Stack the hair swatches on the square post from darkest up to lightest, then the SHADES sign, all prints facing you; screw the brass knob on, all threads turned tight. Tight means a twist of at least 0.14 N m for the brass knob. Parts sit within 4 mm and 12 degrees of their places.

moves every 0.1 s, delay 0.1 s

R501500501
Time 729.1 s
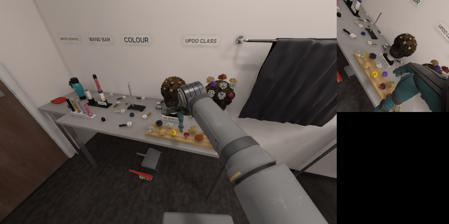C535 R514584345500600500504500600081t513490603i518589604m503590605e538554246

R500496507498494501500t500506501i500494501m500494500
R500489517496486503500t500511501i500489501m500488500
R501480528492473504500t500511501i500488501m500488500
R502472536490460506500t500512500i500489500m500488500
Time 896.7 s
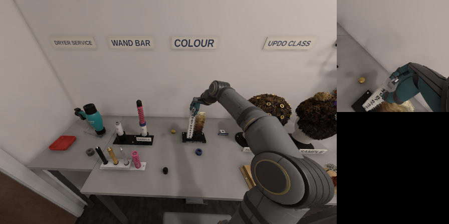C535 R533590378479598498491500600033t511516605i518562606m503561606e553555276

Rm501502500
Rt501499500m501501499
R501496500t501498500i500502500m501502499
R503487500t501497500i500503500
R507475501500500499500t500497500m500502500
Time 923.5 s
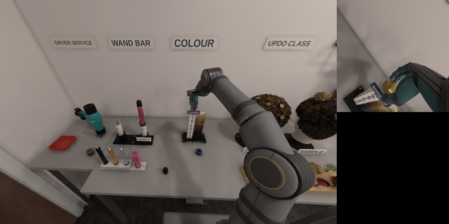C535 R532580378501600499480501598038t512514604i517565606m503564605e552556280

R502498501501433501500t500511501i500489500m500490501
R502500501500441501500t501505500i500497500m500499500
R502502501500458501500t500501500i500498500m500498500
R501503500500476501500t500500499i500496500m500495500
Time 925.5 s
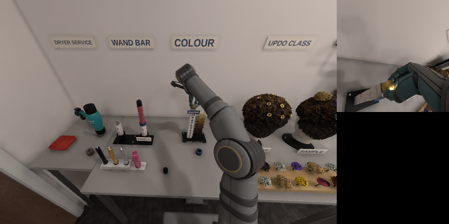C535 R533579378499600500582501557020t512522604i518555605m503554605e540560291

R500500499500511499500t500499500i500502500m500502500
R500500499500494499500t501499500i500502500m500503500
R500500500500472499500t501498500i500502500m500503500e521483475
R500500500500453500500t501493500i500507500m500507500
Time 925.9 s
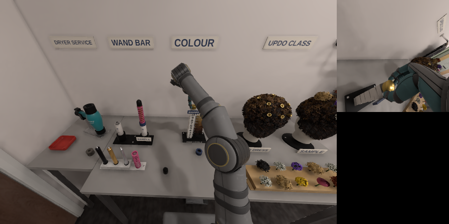C535 R533579378500600500588500548024t511520605i519558605m503557605e536564296

R500499499500441500500
R499500499500436500500t501495500i499505500m501505500
R499500499500434500500
R500500500501433500500
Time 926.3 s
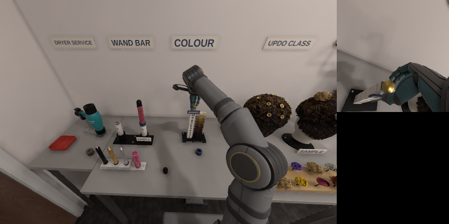C535 R532580378500600499547501588037t512514605i518564605m503564605e544557284

R501499500501432500500m500501500e533503493
R501498501502432500500
R501497501501432501500
R502497501501432501500t501506500i500495500m500495500
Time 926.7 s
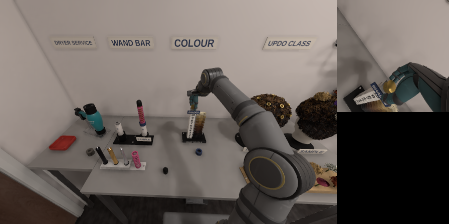C535 R532580378501600499480501598038t512514605i518564605m503565605e552556280

R502498501501433501500t501511500i500489500m500489500
R502500501501441501500t501505499i500497499m500499500
R502502501500460501500t500501500i500498500m500499500
R501503500500478501500i500499500m500497500
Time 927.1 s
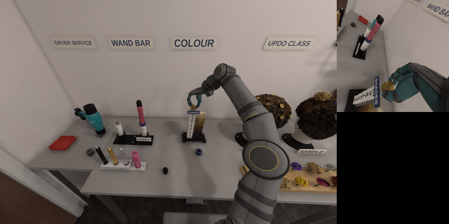C535 R532579378500600500424500565026t513520605i518558605m503559605e561566292

Rt500506499i500495500m500496500
Rt501515496i500490497m500494498
Rt501519494i500487496m500495498
hold
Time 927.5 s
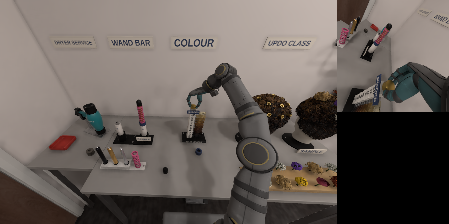C535 R532580378500600500416500554021t513522604i518556605m503556605e560570298

R500498500500509500500t501518495i499488497m500495499
R500498500500528500500
R500498500500547500500i499488496e501469455
R500499500500561500500t502519494
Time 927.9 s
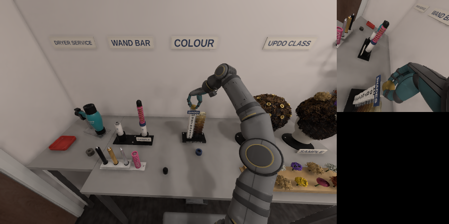C535 R532580378500600500424500565020t513522604i518555605m503555605e561569295

R500500500500567500500t502520494i499488496m501495498
R500500500500569500500i499488496
R501499500501570500500
R501499500501570500500
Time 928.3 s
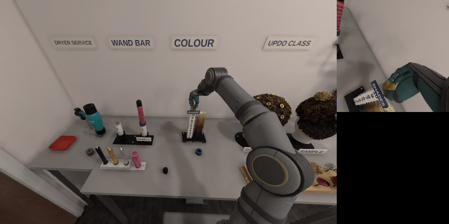C535 R532580378500600499482501598019t512523604i518554605m504555605e555558281

R501499500501570500500
R501498500501570500500
R501498500501571500500
R501498500501571499500
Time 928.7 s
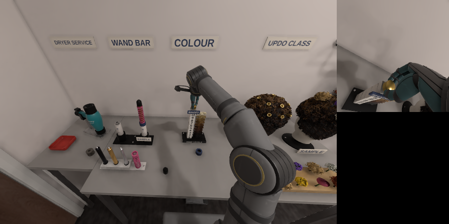C535 R532580378499600499551502586020t512523604i518555605m504556605e545556282

R501499500501563499500t502511497i499492498m500496499
R500499499501545498500t500502500i500499500m500499500
R500499498500526499500t500500499i500502500m500501500
R500499498500511499500t500499500i500502500m500502500
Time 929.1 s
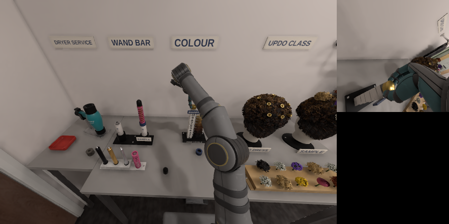C535 R533579378500600500591500542022t512521605i518555605m504556605e536564296

R500499499500493500500t500499500i500502500m500503500
R501499500500471500500t500498500i500502500m500503500e525479473
R501499500500452500500t501494500i500507500m500507500
R500499499500439500500t501494500i499507500
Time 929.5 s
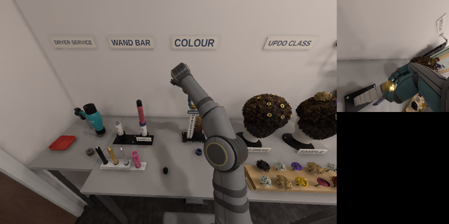C535 R533579378500600500587500549027t512519604i519558605m504559605e536564297

R499500498500433500500t501494500m500504500
R498500498500430500500t500497500
R499500499501430500500t500499500
R500500501501430500500e532501489
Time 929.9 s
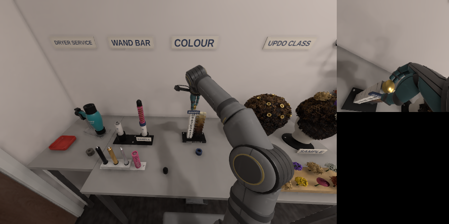C535 R532579378500600498537502593039t513513604i518565606m504564605e545556282

R501499501502430500500
R501498501502429501500
R502497501502429501500t500506500i500495500m500495500
R502497501501429502500t500511500i500489500m500489500
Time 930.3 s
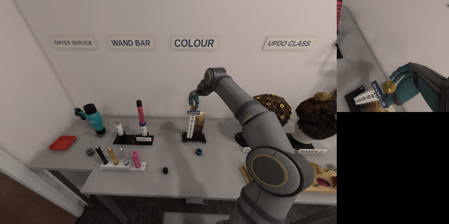C535 R532580378501600499466502594038t513514604i518565606m504564605e554558281

R502499501501438501500t500505500i500497500m500498500
R502502501500456501500t500501500i500498500m500499500
R501503501500475501500i500496500m500496500
R500502500500490500500t500508498i500493498m500495499
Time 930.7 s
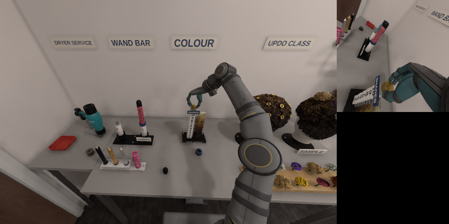C535 R532579378500600500418500558027t513519605i518559606m504559605e560569296

R500500500500507500500t501516496i500488497m500493498
R500499500500529500500t502523493i499486495m500494497e510480470
R500499499500548500500
R500499499500561500500m500495498
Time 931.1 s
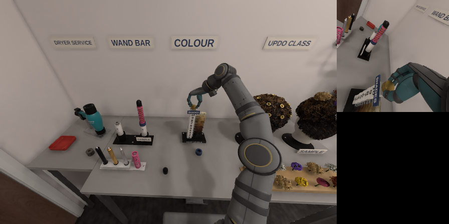C535 R532580378500600500424500565020t512522604i518555605m504554604e560569296

R500500499500567500500i499486495
R500500500500569500500
R500499500501570501500m500494498
R501499500501570500500
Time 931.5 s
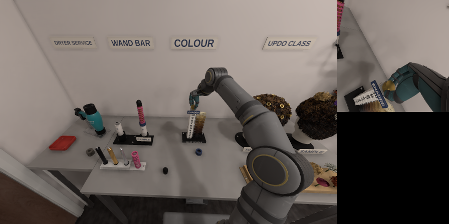C535 R532580378500600499481502598020t510522604i517555605m503554604e555558281

R501498500501571500500
R501498500501571500500
R501498500501571499500t506520494i500486496
R501498500501571499500
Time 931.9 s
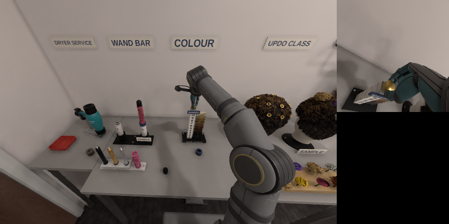C535 R533580378499600499551502586020t511522604i517555605m503554604e545556282

R500498499501563498500t503512497i500492498m500497499
R499499499501546498500t499502500i499500500m500501500
Rt499500500i499502500
R499500498500511499500t500500499i499502500m500502500
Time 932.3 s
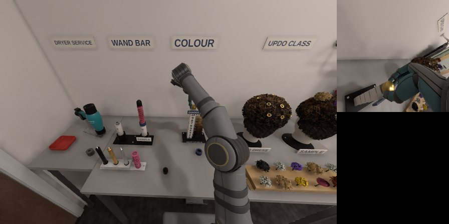C535 R533580378499600500591500542022t510520605i517555605m503555605e536564296

R500500499499493500500t501499500i500502500m500502500
R500499499499471500500t501498500i500502500m500502500e524480474
R500499499500452500500t501493500i500507500m500508500
R500499499500439500500t501494500i501507500
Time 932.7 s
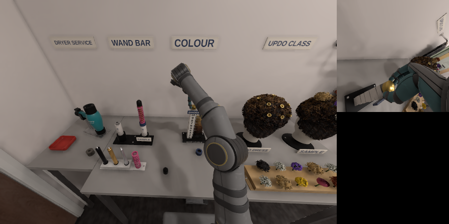C535 R533580378499600500587501550026t511519604i517559605m503558605e536564297

R499500498500433500500t501496500i501505500m501506500
R499501499500431500500
R499500500501430500500
R500499500502430500500t501500500e532502488
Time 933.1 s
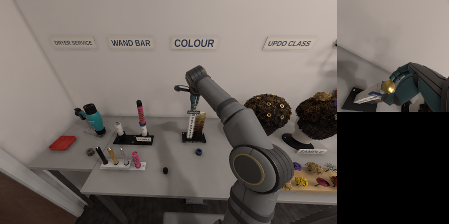C535 R532580378500600498537502593038t512514604i518564605m503564605e545556282

R501498501502430500500
R502498501502429501500
R502497501501429501500t500505500i500495500m500495500
R502497501501429502500t500511500i500489500m500490500
